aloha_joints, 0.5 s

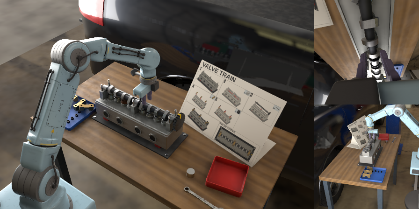R joints -14 37 -28 87 0 71 52, 615 -35 190, 1 0 -100, -100 0 -1, 29. Torso joints 493. Base. Camera -224 -666 1030, 63 44 -64, 57 -82 0
[-0.252, 0.641, -0.497, 1.527, -0.009, 1.238, 0.899, 0.40, 0.493, 0.000, 0.000, 0.000]

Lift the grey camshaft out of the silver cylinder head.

[-0.060, 0.687, -0.334, 1.576, 0.228, 1.229, 0.711, 0.40, 0.493, 0.000, 0.000, 0.000]
